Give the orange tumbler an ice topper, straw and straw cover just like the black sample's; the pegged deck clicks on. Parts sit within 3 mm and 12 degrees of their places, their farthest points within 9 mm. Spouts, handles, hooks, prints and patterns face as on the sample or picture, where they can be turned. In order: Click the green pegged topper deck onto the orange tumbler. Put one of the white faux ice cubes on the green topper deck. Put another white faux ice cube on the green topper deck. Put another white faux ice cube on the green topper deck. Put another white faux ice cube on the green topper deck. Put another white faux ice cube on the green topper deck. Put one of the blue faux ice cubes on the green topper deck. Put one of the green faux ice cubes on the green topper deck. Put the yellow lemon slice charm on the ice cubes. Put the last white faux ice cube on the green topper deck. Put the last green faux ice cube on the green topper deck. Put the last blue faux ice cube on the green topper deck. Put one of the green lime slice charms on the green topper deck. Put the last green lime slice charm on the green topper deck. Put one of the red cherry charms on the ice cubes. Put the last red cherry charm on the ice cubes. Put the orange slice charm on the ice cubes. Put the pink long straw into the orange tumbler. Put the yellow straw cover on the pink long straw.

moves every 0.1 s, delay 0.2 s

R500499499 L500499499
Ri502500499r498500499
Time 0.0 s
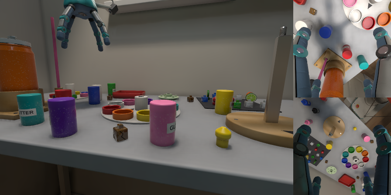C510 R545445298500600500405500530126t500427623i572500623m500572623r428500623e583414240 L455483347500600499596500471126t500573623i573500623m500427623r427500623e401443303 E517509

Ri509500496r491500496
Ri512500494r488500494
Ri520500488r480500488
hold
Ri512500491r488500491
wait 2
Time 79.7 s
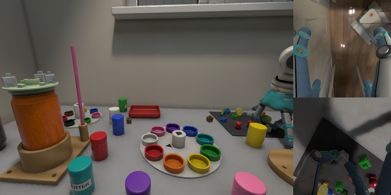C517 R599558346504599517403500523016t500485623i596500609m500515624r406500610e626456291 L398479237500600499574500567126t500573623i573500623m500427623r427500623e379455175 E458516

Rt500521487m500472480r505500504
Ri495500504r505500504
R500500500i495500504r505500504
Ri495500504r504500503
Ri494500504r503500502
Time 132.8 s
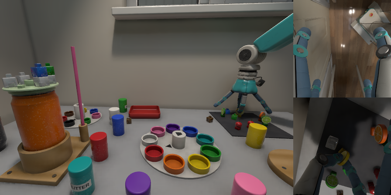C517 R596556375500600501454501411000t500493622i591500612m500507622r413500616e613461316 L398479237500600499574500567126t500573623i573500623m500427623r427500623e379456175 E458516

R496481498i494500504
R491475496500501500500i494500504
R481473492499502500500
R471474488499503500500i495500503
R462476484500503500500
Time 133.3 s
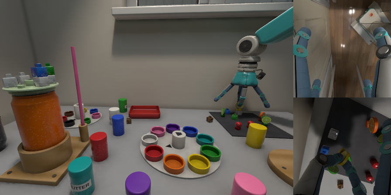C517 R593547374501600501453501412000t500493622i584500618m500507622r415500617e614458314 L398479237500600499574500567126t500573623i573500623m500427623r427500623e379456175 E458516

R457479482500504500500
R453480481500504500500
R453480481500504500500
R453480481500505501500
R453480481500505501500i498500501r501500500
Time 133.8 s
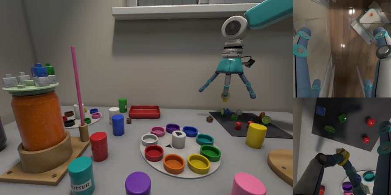C517 R570535365501600500448501415000t500493622i580500620m500507622r415500617e614456312 L398479237500600499574500567126t500573623i573500623m500427623r427500623e379456175 E458516

R453480482500504500500
R454480482500504500500
R453480481500505500500r504500502
R454480481500505500500i499500500r505500503
R454481481499504501500e471507524
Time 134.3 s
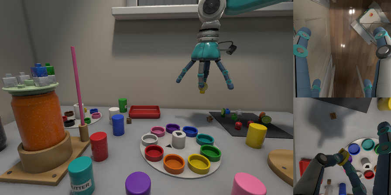C517 R543524354501600501441501420000t500493622i579500621m500507622r416500618e608459320 L398479237500600499574500567126t500573623i573500623m500427623r427500623e379456175 E458516

R453481482499504501500i499500500r504500502
R453480482500504500500i498500501
R453480481500504500500
R454480481500505501500i498500501r502500501
R454479480500505501500
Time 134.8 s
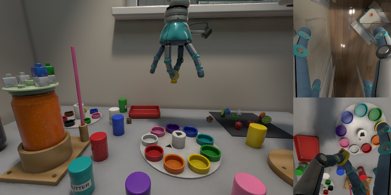C517 R517514344501600500434501425000t500493622i577500621m500507622r422500621e591464333 L398479237500600499574500567126t500573623i573500623m500427623r427500623e379456175 E458516

R454480481500504500500e451494511
R453481481500504500500
R453482481500504501500
R453483481500504501500
R452485480500504500500
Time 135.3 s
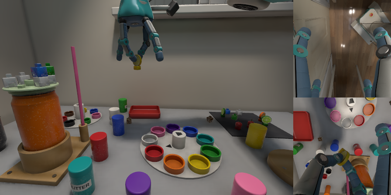C517 R491504334501600500428501430000t500493622i576500622m500507622r424500622e565463341 L398479237500600499574500567126t500573623i573500623m500427623r427500623e379456175 E458516

R452487480500504500500
R452489480500504501500
R453490481500504501500e453492484
R457493482500504500500
R464497484500504500500
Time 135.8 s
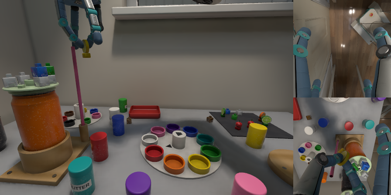C517 R464497323501600499423500436000t500493622i576500622m500507622r424500622e536460338 L398479237500600499574501567126t500573623i573500623m500427623r427500623e379456175 E458516

R476503489
R486505494500501501500
R494505498
R499503499
R501501499
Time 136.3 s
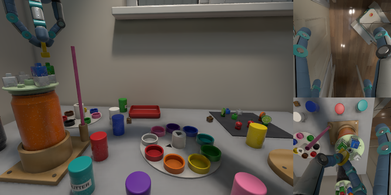C517 R449498317501600499420500440000t500493622i576500622m500507622r424500622e519458330 L398479237500600499574500567126t500573623i573500623m500427623r427500623e379456175 E458516

hold
hold
hold
R502500500500502501500
R504502501500503501500
R503503501500502501500
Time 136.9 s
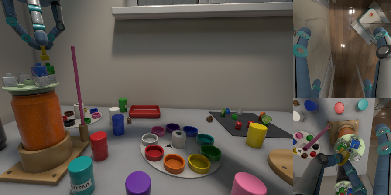C517 R449499317501600499420500440000t500493622i576500622m500507622r424500622e519459331 L398479237500600499574500567126t500573623i573500623m500427623r427500623e379456175 E458516

R501504500
R500504499
R501505499
R501506499
R501507499
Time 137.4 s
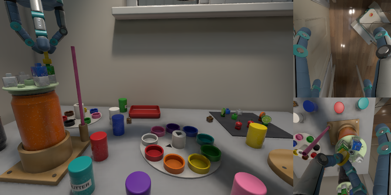C517 R449501318499600499418499443000t500494622i576500622m500507622r424500622e520460332 L398479237500600499574500567126t500573623i573500623m500427623r427500623e379456175 E458516

R501508499
R501510500
R501512500
R500499500
hold
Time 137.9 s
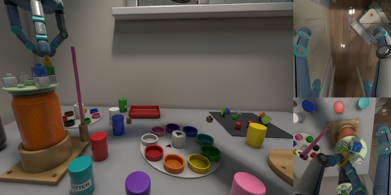C517 R449502318498600499418498443000t500494622i576500622m500506622r424500622e520461332 L398479237500600500574500567126t500573623i573500623m500427623r427500623e379456176 E458516

R500500499500500500500
hold
hold
hold
Rt500511493m500483489
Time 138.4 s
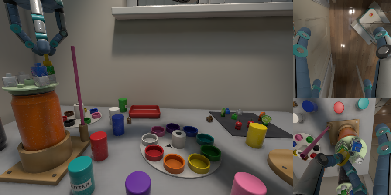C517 R449502317499600499418499443000t500494622i576500622m500507622r424500622e520461332 L398479237500600499574500567126t500573623i573500623m500427623r427500623e379456175 E458516

R501499500t500501499m500498499
Rt500499500m500501500
Rt500498500m500502500
Rt500497500m500503500
Rt500496500m500503500
Rm500503500
Ri505500498m500503500r495500498
R500496499t500498500i512500494r488500493
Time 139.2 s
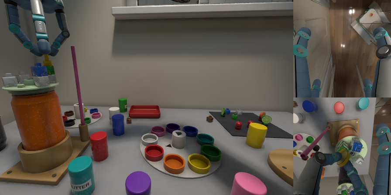C517 R450502318499600499418499443008t500490622i576500622m500511623r424500622e520461332 L398479237500600499574500567126t500573623i573500623m500427623r427500623e379456175 E458516

R500493499i514500491m500502500r488500493
R501487499500501500500t500498501i513500491r491500494
R503478499500503500500r491500493
R506473501500505500500t500495501i506500495m500505501r493500494
R513477504501509500500r493500494
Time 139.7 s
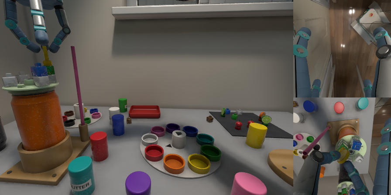C517 R449499318499600499418499443014t500487622i588500615m500514623r412500616e520460331 L398479237500600499574500567126t500573623i573500623m500427623r427500623e379456175 E458516

R522485508501514500500e523483505
R532498513501517501500m500502500e536486511
R540508516501518501500e543497515
R544514517501518500500
R545516518501518500500
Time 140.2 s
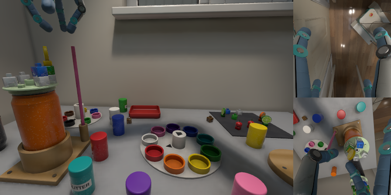C517 R459491322499600501408499462023t500482623i591500613m500518623r404500609e530453334 L398479237500600499574500567126t500573623i573500623m500427623r427500623e379456175 E458516

R544516518502518500500
R545516518502519500500
R544516517501518500500
R544516518501518500500
R544516518501519500500e544502495
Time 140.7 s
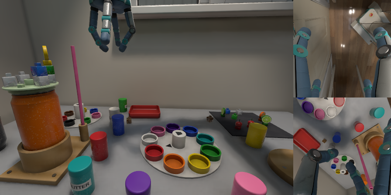C517 R483500332499600504400499496024t500482623i591500613m500519623r404500609e555456340 L398479237500600499574500567126t500573623i573500623m500427623r427500623e379455175 E458516

R544516517501518499500
R544516518501518499500
R544516518502518499500
R544516518502518499500
R545516518501519499500
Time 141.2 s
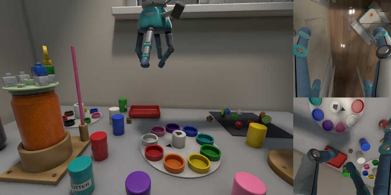C517 R508510342501600506405499531024t500482623i591500613m500519623r404500609e579458337 L398479237500600499574500567126t500573623i573500623m500427623r427500623e379456175 E458516

R544516518501519499500
R544516518501518499500
R544516517501518499500
R544516518501518499500
R544516518501518499500
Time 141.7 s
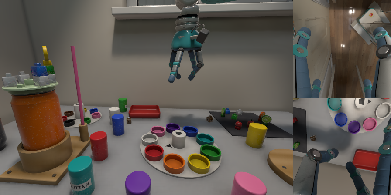C517 R532519352506600507422500562024t500482623i591500613m500519623r404500609e599460328 L398479237500600499574500567126t500573623i573500623m500427623r427500623e379455175 E458516

R544516518501518499500
R544516518501518499500
R544516518501519499500
R544516518501519499500
R543516518501518498500
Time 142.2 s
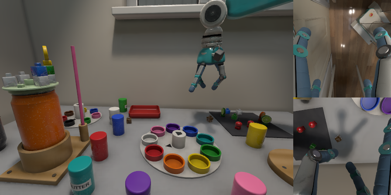C517 R557529363510599506448500586024t500482623i591500613m500519623r404500609e609459319 L398479237500600499574500567126t500573623i573500623m500427623r427500623e379455175 E458516

R543516518500518498500
R544516518500518499500
R544516518501518499500
R542516517501518499500
R535517515500515499500
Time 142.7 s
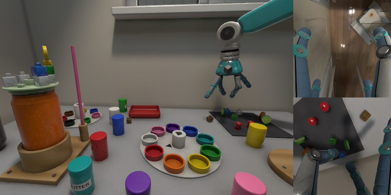C517 R581539373514599502481501598024t500482623i591500613m500519623r404500609e612459316 L398479237500600499574500567126t500573623i573500623m500427623r427500623e379455175 E458516

R527516512500511499500
R517513507500507499500
R509509503500504499500
R503505501
hold
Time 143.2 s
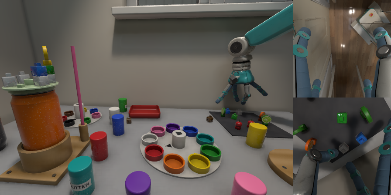C517 R598548380516599498507500600024t500482623i591500613m500519623r404500609e610462319 L398479237500600499574500567126t500573623i573500623m500427623r427500623e379455175 E458516

hold
hold
hold
R500502500
R500505500
R501511500
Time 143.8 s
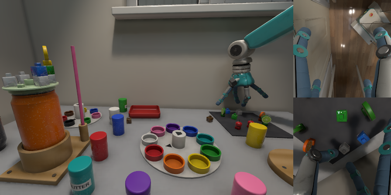C517 R599550381517599498508500600024t500482623i591500613m500519623r404500609e610463320 L398479237500600499574500567126t500573623i573500623m500427623r427500623e379456175 E458516

R501515501
R500515501
R500512501501500501500t500505500i505500495m500496500
R501506500t500506500m500495500
R501501500m500495500
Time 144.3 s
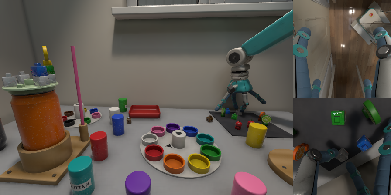C517 R599557381517599498508500600023t500482623i591500613m500519623r404500609e608466322 L398479237500600499574500567126t500573623i573500623m500427623r427500623e379455175 E458516

R500500500t500503498m500495498
Rt500511494i502500498m500484491r503500503
Rt500517489i499500500m500475484r505500504
Rt500518489i497500502m500474483
R500499499t500520487i496500503m500473481r505500504
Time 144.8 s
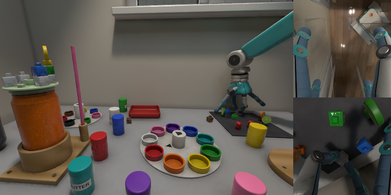C517 R599558381516599499508500600013t500487623i591500613m500514623r405500609e608467323 L398479237500600499574500567126t500573623i573500623m500427623r427500623e379455175 E458516

Rm500472480r505500504
Rt500520487i499500501r506500504
Rr506500504
R501496500r506500504
R501492500r506500503
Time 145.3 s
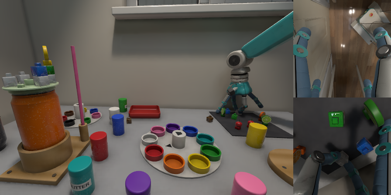C517 R599558381516599499508500600012t500488622i585500618m500513622r413500616e608467323 L398479237500600499574500567126t500573623i573500623m500427623r427500623e379455175 E458516

R498485499500499500500r506500503
R495476497500498500500
R489469495500497500500i499500500r505500503
R481464492500494500500
R472463490500491500500
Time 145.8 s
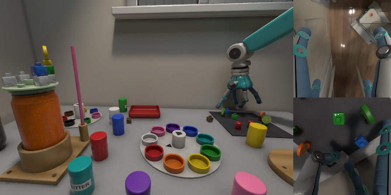C517 R598551381516599499506500600012t500488622i585500617m500513622r421500620e609464321 L398479237500600499574500567126t500573623i573500623m500427623r427500623e379455175 E458516

R466464488500490500500i496500502
R463464486500489500500i495500503
R462464485500488500500
R462464486500488500500i496500502r500500499
R462464486499489500500
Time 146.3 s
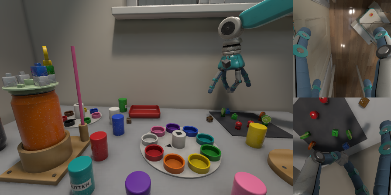C517 R580531375516599503488499599012t500488622i581500620m500513622r424500622e612459316 L398479237500600499574500567126t500573623i573500623m500427623r427500623e379455175 E458516

R461464486499489500500
R462464486500488500500i498500501
R462464486500488500500
R461464486500488500500e482497515
R462465487500489500500
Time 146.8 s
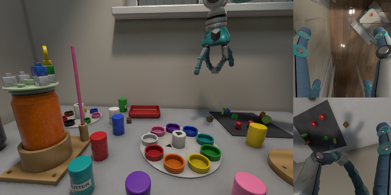C517 R559511367515599506466499594012t500488622i577500621m500513622r424500621e609458319 L398479237500600499574500567126t500573623i573500623m500427623r427500623e379455175 E458516

R462464487500489500500
R462464486500488500500
R462464486500488500500
R462464486500489500500
R462465486500489500500e466487512
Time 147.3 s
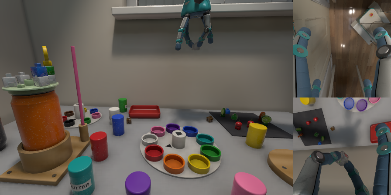C517 R537492360514599510445499584012t500488622i576500622m500513622r424500621e597456327 L398479237500600499574500567126t500573623i573500623m500427623r427500623e379456175 E458516

R461468485500488500500e466480507
R459473483500488500500e466476502
R457481480500488500500e466475499
R455489478500488500500e466475496
R454494476500489501500e465478495
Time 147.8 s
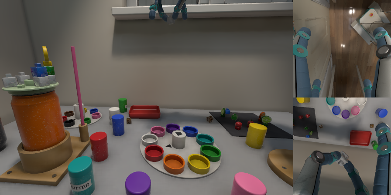C517 R514476352511599512428500569012t500488622i576500622m500513622r424500621e578447333 L398479237500600499574500567126t500573623i573500623m500427623r427500623e379455175 E458516

R453497475500489501500e462486497
R453499475500488500500e459492498
R453499475500488500500e457495497
R452498475500488501500e456495494
R452498475500488501500e456496491
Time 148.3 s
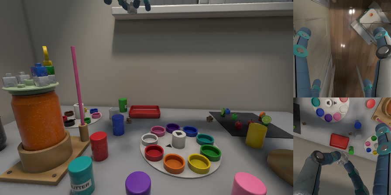C517 R488474339509599514414500552012t500488622i576500622m500513622r424500621e557437331 L398479237500600499574500567126t500573623i573500623m500427623r427500623e379456175 E458516

R453498475500489500500e456498488
R453499475500488500500e455500485
R453499475500488500500e456501482
R453499475500489500500e456502479
R457502475500489501500e460504479
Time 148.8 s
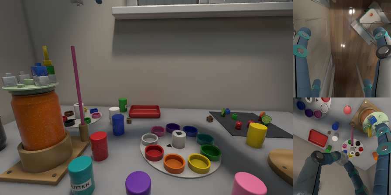C517 R461474325505599516405500531012t500488622i576500622m500513622r424500621e532435325 L398479237500600499574500567126t500573623i573500623m500427623r427500623e379455175 E458516

R464508476500488501500
R476518478500488500500
R488529479500488500500
R498539481501488501500
R506544482500489501500e505514514
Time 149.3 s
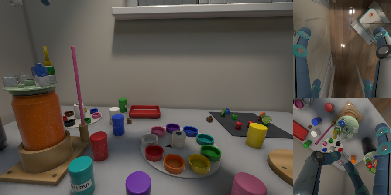C517 R442480312502599516400500509012t500488622i576500622m500513622r424500621e512439316 L398479237500600499574500567126t500573623i573500623m500427623r427500623e379456175 E458516

R509545484500490500500e505514513
R508542487500491500500e500520512
R505535491500494500500e499520510
R503524495500497500500e499514506
R502513497500498500500
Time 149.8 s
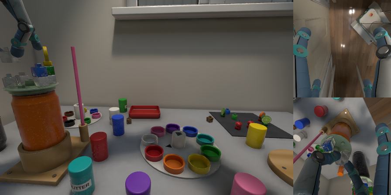C517 R444505304498599517401500490012t500488622i576500622m500513622r424500621e513448322 L398479237500600499574500567126t500573623i573500623m500427623r427500623e379456175 E458516

R501505498
R501501499
hold
hold
hold
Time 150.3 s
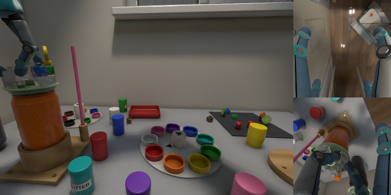C517 R445510303498599516401500487012t500488622i576500622m500513622r424500621e512452324 L398479237500600499574500567126t500573623i573500623m500427623r427500623e379456175 E458516

R501499502499500500500
R501500504
R501501504499500500500
R501501503499499500500
R501502501
R501504500
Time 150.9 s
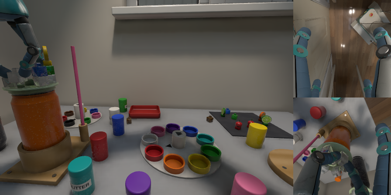C517 R445511304498599515401500487012t500488622i576500622m500513622r424500621e513453324 L398479237500600499574500567126t500573623i573500623m500427623r427500623e379456175 E458516

R501505499
R501504499
R501506499
R501508499
R501509499
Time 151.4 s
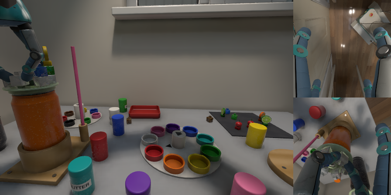C517 R445513305497599515401499487012t500488622i576500622m500513622r424500621e513454325 L398479237500600499574500567126t500573623i573500623m500427623r427500623e379456175 E458516

R501509500
R501511500
R500499500500500500500
hold
hold
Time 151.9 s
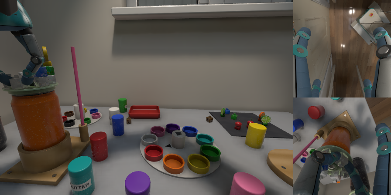C517 R445514304497599515401499487011t500489622i576500622m500513622r424500621e513455326 L398479237500600500574500567126t500573623i573500623m500427623r427500623e379456176 E458516

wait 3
Rt500518488m500473481r500500501
R501500499t500509495m500486493
R501499499t500499500m500500501r501500500
Rt500498500m500501500r501500500
Rt500497500m500502500
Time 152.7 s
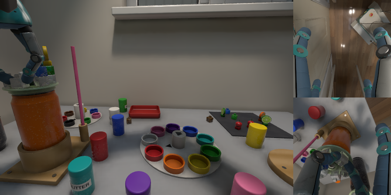C517 R445514304497599515401499487013t500488622i576500622m500514622r424500622e513455325 L398479237500600499574500567126t500573623i573500623m500427623r427500623e379456175 E458516

Rm500502499
Rt500498500i503500499r497500498
R501498499
R501494498i502500499
R501488497
R501478498499500500500i502500499r497500499
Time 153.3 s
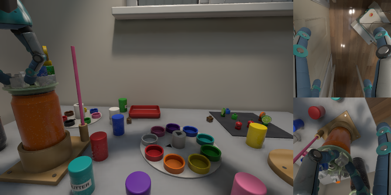C517 R445514304497599515401499487019t500484622i578500621m500517622r423500621e513455325 L398479237500600499574500567126t500573623i573500623m500427623r427500623e379456175 E458516

R501468499499499500500t500497501i509500494m500503501r493500496
R505463502500498500500t500496501i513500491r487500493
R512463504499497500500i512500491m500503501
R524471510499496500500i510500493r489500493
R534481515499495499500t500499500r493500495e535491515
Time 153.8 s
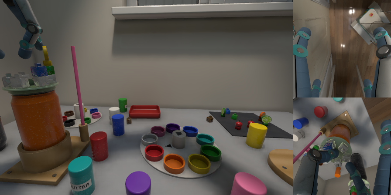C517 R446501304497599514401499485023t500482623i585500617m500519623r416500617e515449324 L398479237500600499574500567126t500573623i573500623m500427623r427500623e379456175 E458516

R543491519499495499500i504500497m500501500e542495518
R547497521499495499500r498500498e548500519
R550499521499495499500i501500499r498500498
R550499522499495500500
R549499522499495499500
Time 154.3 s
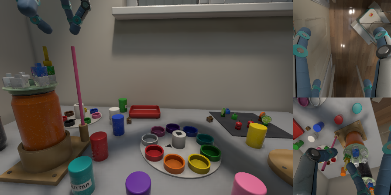C517 R465492313497599511403499476027t500480623i595500609m500520623r405500610e535445332 L398479237500600499574500567126t500573623i573500623m500427623r427500623e379456175 E458516

R550499522498495499500
R550499522498496499500i502500498
R549499521499496499500e553504495
R549499521499495499500
R549501521499495499500
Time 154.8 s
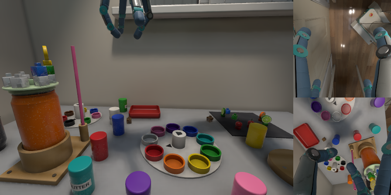C517 R493492325496600508405499467028t500480623i595500610m500521623r406500610e565450337 L398479237500600499574500567126t500573623i573500623m500427623r427500623e379456175 E458516

R548506521499495499500
R546512520499495499500
R543519519499495499500
R541525519499495499500
R541528518499495499500
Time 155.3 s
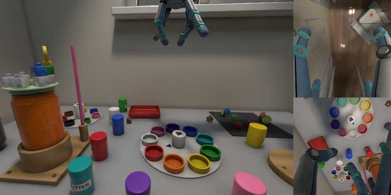C517 R519496337496600506409499458028t500480623i595500610m500521623r406500610e593454329 L398479237500600499574500567126t500573623i573500623m500427623r427500623e379456175 E458516

R541529518499495499500
R540529518499495499500
R540529518499495499500
R540529518499495499500
R541529518499495499500
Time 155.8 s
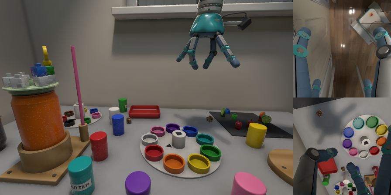C517 R542512348497600503413499450028t500480623i595500610m500521623r406500610e610457317 L398479237500600499574500567126t500573623i573500623m500427623r427500623e379456175 E458516

R540529518499495499500
R540529518500496499500
R540529518500496499500
R541529518499495499500
R540530517499495500500
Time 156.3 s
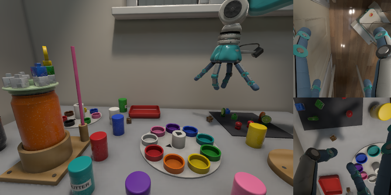C517 R564529358498600501418499442028t500480623i595500610m500521623r406500610e616456309 L398479237500600499574500567126t500573623i573500623m500427623r427500623e379456175 E458516

R537529516499495500500
R529526513500496499500
R521522510500497499500
R512515505
R505509502
